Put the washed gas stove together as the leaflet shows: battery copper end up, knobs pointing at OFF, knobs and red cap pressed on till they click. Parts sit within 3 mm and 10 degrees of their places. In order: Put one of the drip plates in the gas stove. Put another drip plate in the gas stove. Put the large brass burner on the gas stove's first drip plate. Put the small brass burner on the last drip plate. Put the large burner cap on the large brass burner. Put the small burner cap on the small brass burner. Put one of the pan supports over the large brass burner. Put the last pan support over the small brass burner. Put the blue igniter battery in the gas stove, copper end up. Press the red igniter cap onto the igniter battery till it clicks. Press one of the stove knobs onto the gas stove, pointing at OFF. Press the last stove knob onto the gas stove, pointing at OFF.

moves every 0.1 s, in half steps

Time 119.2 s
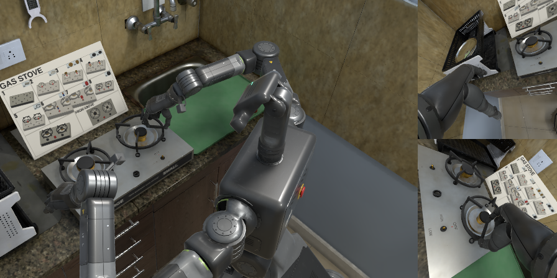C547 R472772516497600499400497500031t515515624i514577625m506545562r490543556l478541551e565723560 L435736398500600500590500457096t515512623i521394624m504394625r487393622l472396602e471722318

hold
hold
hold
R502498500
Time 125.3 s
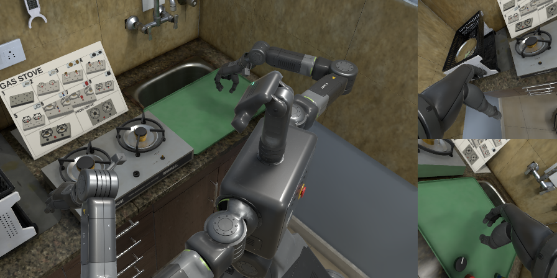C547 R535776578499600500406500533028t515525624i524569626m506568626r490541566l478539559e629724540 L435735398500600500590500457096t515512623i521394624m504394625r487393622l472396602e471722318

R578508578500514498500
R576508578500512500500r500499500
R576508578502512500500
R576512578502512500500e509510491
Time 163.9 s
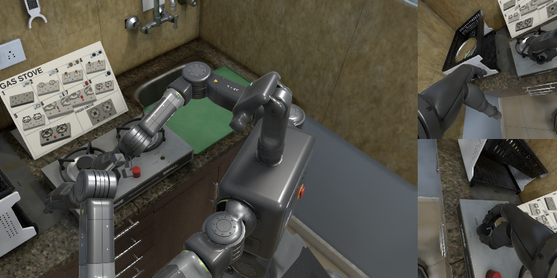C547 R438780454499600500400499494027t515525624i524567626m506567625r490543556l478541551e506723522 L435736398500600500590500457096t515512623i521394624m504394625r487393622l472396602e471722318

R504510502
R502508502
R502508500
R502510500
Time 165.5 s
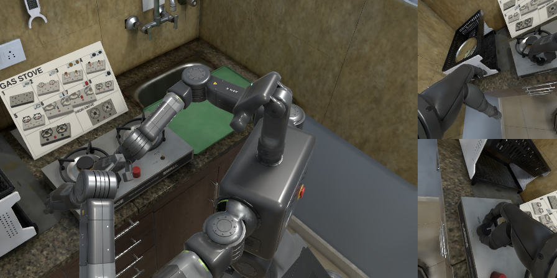C547 R438784453499600499400499494027t515525624i524566625m506566625r490543556l478541551e506726522 L435736398500600500590500457096t515512623i521394624m504394625r487393622l472396602e471722318

hold
hold
hold
R504498502
R504494502
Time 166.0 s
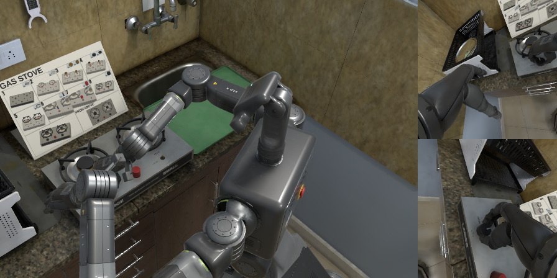C547 R438784454499600499400499494027t515525624i524567625m506566625r490543556l478541551e506726522 L435735398500600500590500457096t515512623i521394624m504394625r487393622l472396602e471722318

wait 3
Rt501519495i499490497m500492497
Rt500499500i500499500m500499500
R502498500i500501500m500501500
Rt500499500i499501500m500501500
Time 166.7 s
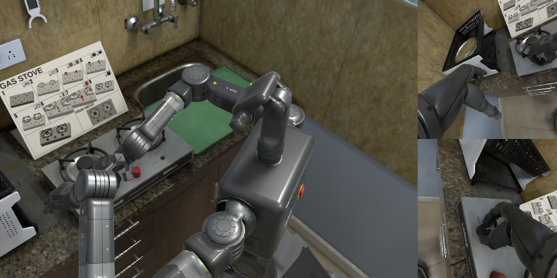C547 R438784454499600499400499494029t515523625i525568626m506568625r490543556l478541551e506726522 L435736398500600500590500457096t515512623i521394624m504394625r487393622l472396602e471722318

R504498500t500499500i499502500m500502500
R504490502t500498500i500502500m500502500
R502466502t500493499i500508499m500509499r500498504l500500502
R504442506t500493500i500508500m500509500l500499503
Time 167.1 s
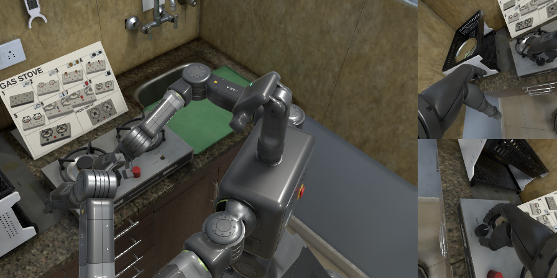C547 R438781454499600499400499494037t515520624i524572626m506572625r490543556l478541551e506724522 L435736398500600500590500457096t515512623i521394624m504394625r487393622l472396602e471722318

R520428523500504500500t500496500i500506500m500506500r500498507l501498506
R538430545500508500500e531454542
R555450568500508500500r500500504l500500503e549462560
R567476583500508498500r500500502l500500502
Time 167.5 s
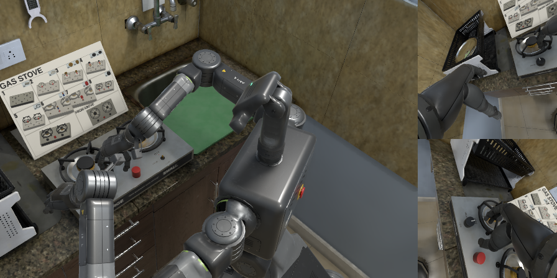C547 R447768464498600500400498499047t515516624i524578626m506578625r490541564l478540557e513716531 L435736398500600500590500457096t515512623i521394624m504394625r487393622l472396602e471722318

R571494591500510498500r500500502l500500502
R571500591500510500500l501499502
R571502589500508498500r500500502e588502569
R571504589500508498500e591500559
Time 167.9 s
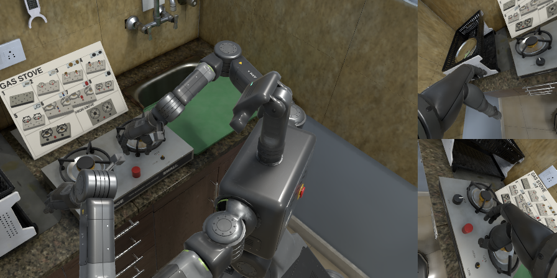C547 R462768483499600499400499506047t515516624i524578626m506578625r490541566l479539559e530717546 L435736398500600500590500457096t515512623i521394624m504394625r487393622l472396602e471722318

R573504589500508498500e601500556
R575502588500510500500
R575502590500510500500
R575504588500508498500
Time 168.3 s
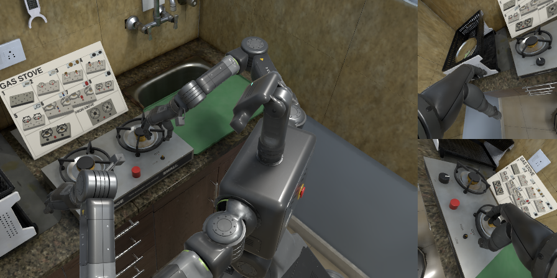C547 R477769502498600499401498512047t515516624i524578626m506578625r490541566l479539559e553718557 L435736398500600500590500457096t515512623i521394624m504394625r487393622l472396602e471722318

R575504586500508498500
R575504586502510498500
R575504586502510498500
R575504584500508500500
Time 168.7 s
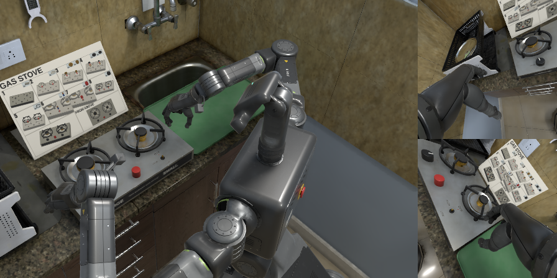C547 R491770518499600500402499518047t515516624i524578626m506578625r490541566l479539559e580721560 L435735398500600500590500457096t515512623i521394624m504394625r487393622l472396602e471722318

R577502584500508500500
R577502584500510498500
R577502582500510498500
R579504584500510500500
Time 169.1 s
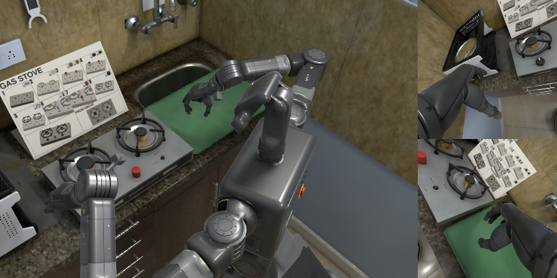C547 R508770536499600500403499525047t515516624i524578626m506578625r490541566l479539559e607723554 L435735398500600500590500457096t515512623i521394624m504394625r487393622l472396602e471722318

R579504582500510500500e602514450
R579504582500508498500e588520449
R577504580500508498500e576518448
R579502580500510500500
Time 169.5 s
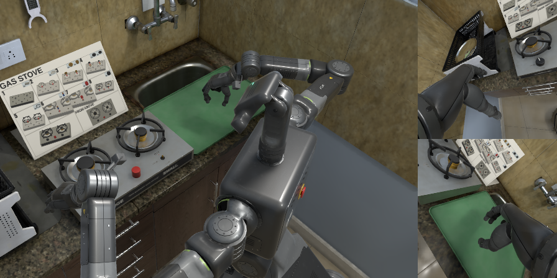C547 R527771555499600499405499532047t515516624i524578626m506578625r490541566l479539559e626726543 L435735398500600500590500457096t515512623i521394624m504394625r487393622l472396602e471722318

R580504578500510500500
R580504578502508498500
R580504578502508498500
R583502580500510498500e529510466
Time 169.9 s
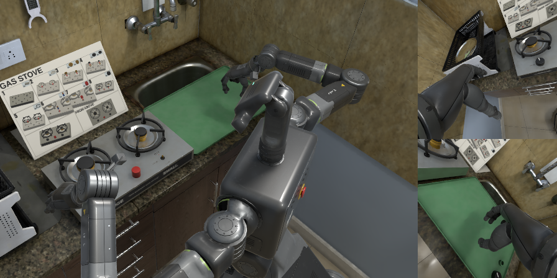C547 R545772572499600500408500538047t515516624i524578626m506578625r490541566l479539559e637727532 L435735398500600500590500457096t515512623i521394624m504394625r487393622l472396602e471722318

R580504578500510500500e524512470
R580504578500510500500e520510474
R582506576500510498500e515508481
R580506574502508498500e507508489
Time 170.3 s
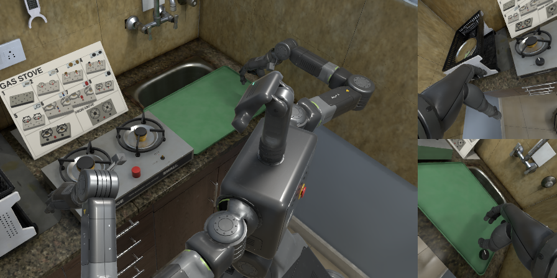C547 R561773586499600499410500544047t515516624i524578626m506578625r490541566l479539559e641729527 L435735398500600500590500457096t515512623i521394624m504394625r487393622l472396602e471722318

R580512574502508498500e504510494
R576522570500510500500e500512500
R558540554500508500500
R535550535502506498500
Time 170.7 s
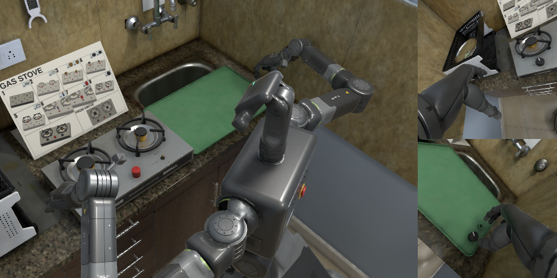C547 R578780601499600499413500550047t515516624i524578626m506578625r490541566l479539559e642732526 L435735398500600500590500457096t515512623i521394624m504394625r487393622l472396602e471721318

R515550515
R502538504
R498520498
R496504498500500500500
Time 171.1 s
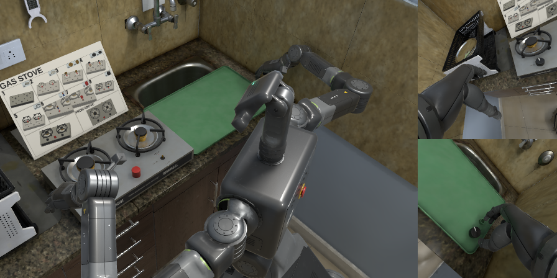C547 R579787602500600500414500550047t515516624i524578626m506578625r490541566l479539559e641733527 L435735398500600500590500457096t515512623i521394624m504394625r487393622l472396602e471722318

hold
hold
R496520498
R494542496
R494552498
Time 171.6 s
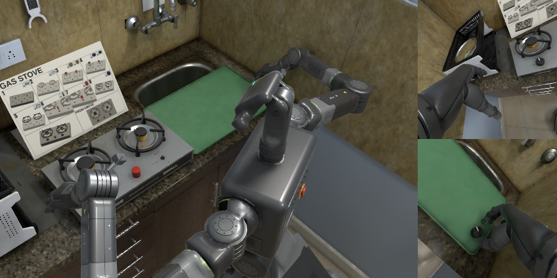C547 R579792602500600500414500550047t515516624i524578626m506578625r490541566l479539559e641734527 L435735398500600500590500457096t515512623i521394624m504394625r487393622l472396602e471722318

R496550500
R498540500
R498526498
R498514498
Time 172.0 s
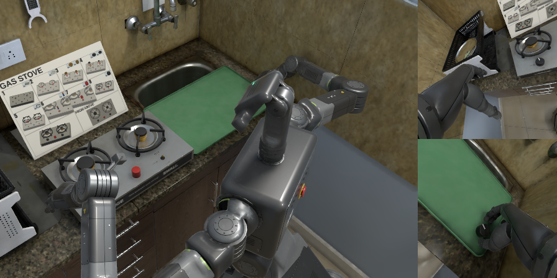C547 R578800602500600500414500550047t515516624i524578626m506578625r490541566l479539559e640735528 L435735398500600500590500457096t515512623i521394624m504394625r487393622l472396602e471722318

Re500510498
hold
hold
Rt500503500i500497500m500497500
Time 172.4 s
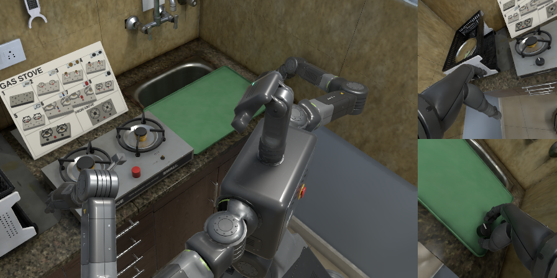C547 R578801602500600500414500550047t515516624i524578626m506578625r490541566l479539559e640736528 L435735398500600500590500457096t515512623i521394624m504394625r487393622l472396602e471722318

Rt500505500i500494500m500495500
Rt500505500m500495500
Rt500505500i500494500m500495500
Rt500504500i500494500m500495500
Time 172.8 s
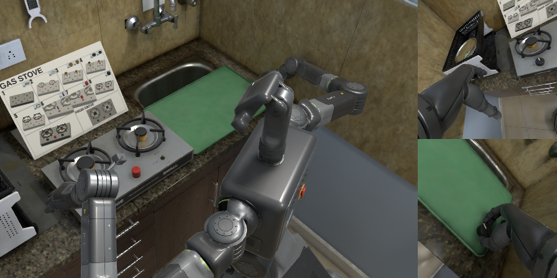C547 R578801602500600500414500550037t515520624i524572626m506573625r490541566l479539559e640736528 L435735398500600500590500457096t515512623i521394624m504394625r487393622l472396602e471722318

Rt500504500i500494500m500495500
Rt500504500i500494500m500495500
Rt501506499i499496499m500497499
Rt502520495i498490497m500492497r500500497l500501498
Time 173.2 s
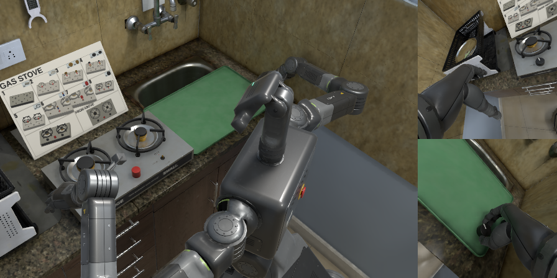C547 R578801602500600500414500550030t515522625i524567626m506568626r490541566l479539559e640736528 L435735398500600500590500457096t515512623i521394624m504394625r487393622l472396602e471722318

Rt503533488i497484494m500486494l501500497
Rt504537486i498482494m499484493r500500497l501500497
R498496500t504537486i497480494m499483493r500500497l501500497
R496492500t504536486i497480493r500500497
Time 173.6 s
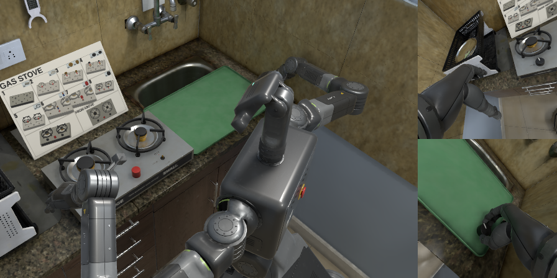C547 R578801602500600500414500550027t515525624i524567626m505567625r490541563l479539556e640736528 L435735398500600500590500457096t515512623i521394624m504394625r487393622l472396602e471722318

R496474498500502500500m500483493r500500497l500500498
R492456495500504500500r500500497l500500498
R468446480500510500500
R441446463500518500500r500501497l500501498
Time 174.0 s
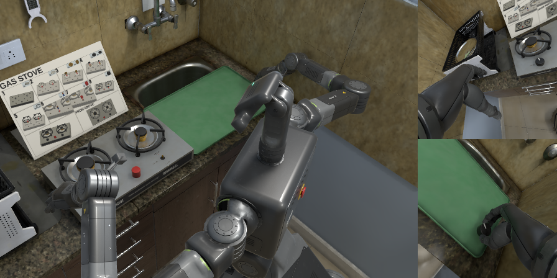C547 R576794600500600500416500554027t515525624i524566626m506567625r490540559l479539553e641733527 L436735398500600500590500457096t515512623i521394624m504394625r487393622l472396602e471722318

R422456448500522500500e504472500
R411468443500524500500e497478508
R409476439500524500500r500501499l500501499e484486521
R409482437500524500500e478492528
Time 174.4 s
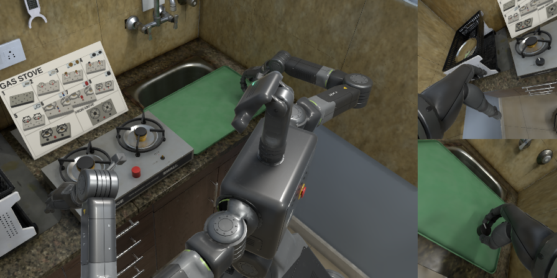C547 R561787590500600500424500565027t515525624i524566626m506567625r490541557l479540552e640728529 L435735398500600500590500457096t515512623i521394624m504394625r487393622l472396602e471722318

R409484435500524500500e471496536
R410484433498524500500r500501499l500501499e459500545
R410482433498524500500e448500554
R414484431498524500500
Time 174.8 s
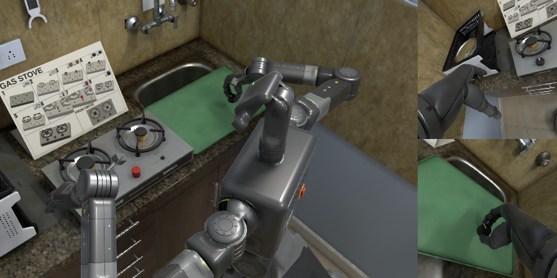C547 R540783574500600500438500579027t515525624i524566626m506567625r490543556l478542551e632728538 L435735398500600500590500457096t515512623i521394624m504394625r487393622l472396602e471722318

R416486428500524500500
R418486424500524500500
R422486422500524500500
R423484420498524500500
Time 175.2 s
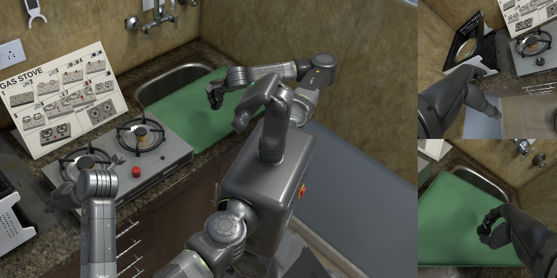C547 R523780559500600500453500588027t515525624i524566626m506567625r490543556l478542551e612725552 L435735398500600500590500457096t515512623i521394624m504394625r487393622l472396602e471722318

R425484418498524500500
R427484415500524500500e347472538
R433486413500524500500
R433484411500526500500
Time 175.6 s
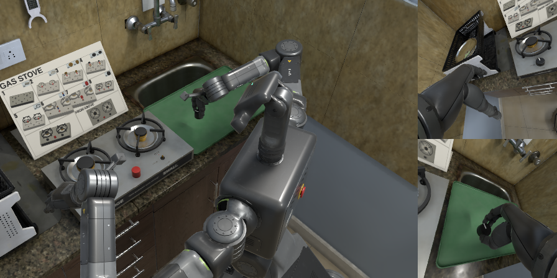C547 R507777541499600500469499595027t515525624i524566626m506567625r490543556l478542551e581720560 L435735398500600500590500457096t515512623i521394624m504394625r487393622l472396602e471722318

R437486411498524498500e338478487
R438484407498524500500e345458470
R442484406500524500500e350440452
R444482406500522500500e362430433
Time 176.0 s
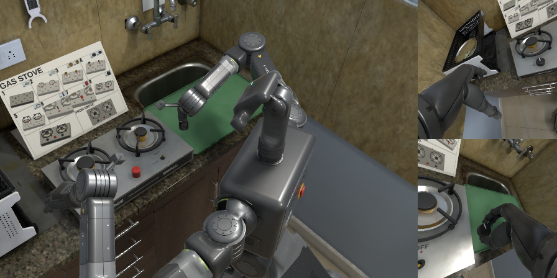C547 R494774522499600500487500599027t515525624i524566626m506567625r490543556l478542551e548711555 L435735398500600500590500457096t515512623i521394624m504394625r487393622l472396602e471721318

R448490406498522498500e375430420
R451490408498522500500e393428410
R457496417500520500500e411440409
R464504431500518500500e430468423
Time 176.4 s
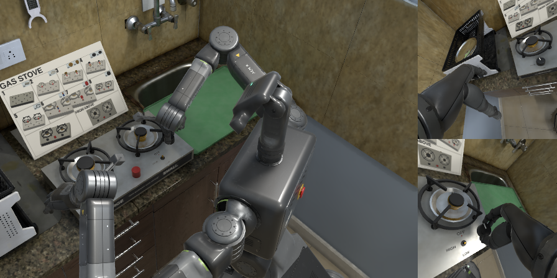C547 R483773502500600500503500600027t515525624i524566626m506567625r490543556l478542551e524697536 L435736398500600500590500457096t515512623i521394624m504394625r487393622l472396602e471722318

R474516450498514500500e447498444
R483524467498510500500e463516467
R493522483498506502500
R500516494498504502500
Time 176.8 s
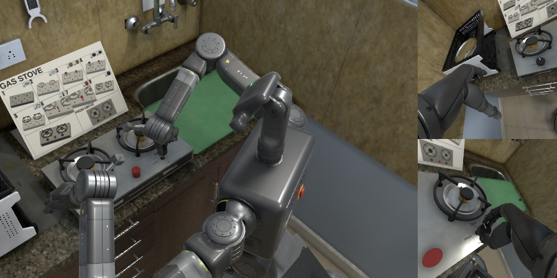C547 R479777494500600500511500599027t515525624i524566626m506567625r490543556l478542551e515698528 L435736398500600500590500457096t515512623i521394624m504394625r487393622l472396602e471722318

R502510500
R502506500500500500500
hold
hold
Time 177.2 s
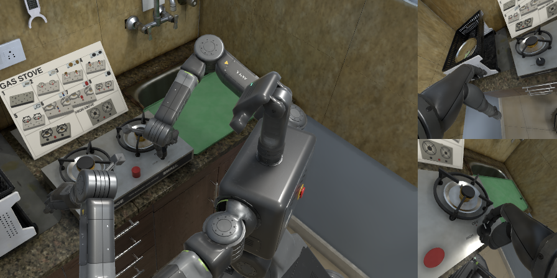C547 R478779494500600500512500599027t515525624i524566626m506567625r490543556l478542551e514700528 L435736398500600500590500457096t515512623i521394624m504394625r487393622l472396602e471722318

hold
hold
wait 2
R506498504
hold
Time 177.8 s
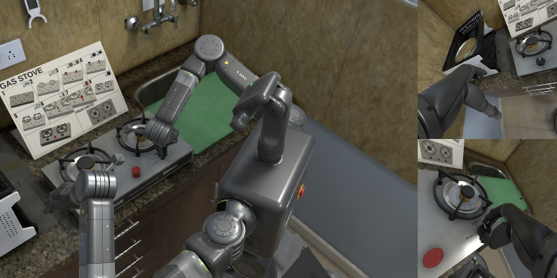C547 R479779494500600500512500599027t515525624i524566626m506567625r490543556l478542551e515700528 L435736398500600500590500457096t515512623i521394624m504394625r487393622l472396602e471722318

hold
hold
R502500502
R502504502500502500500
R502508502500502502500
